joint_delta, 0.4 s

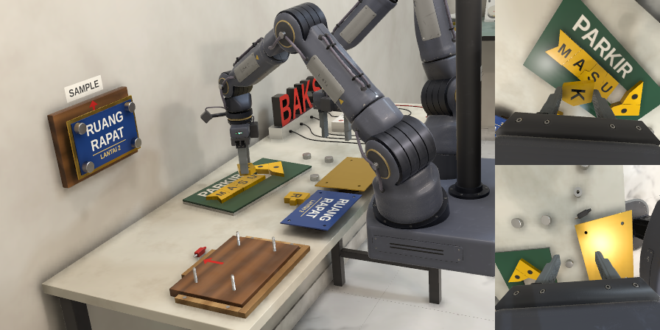R joints -53 23 -51 120 -3 46 107, 366 -181 115, 1 0 -100, -98 18 -1, 64. L joints -32 53 -17 74 -6 61 50, 543 26 86, 0 0 -100, 43 -90 0, 54. Torso joints 473. Base. Camera -345 1438 682, 50 -80 -34, -86 -49 -11

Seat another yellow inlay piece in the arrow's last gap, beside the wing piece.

R457417440541422525522500 L420613427359602559900490 B500500500
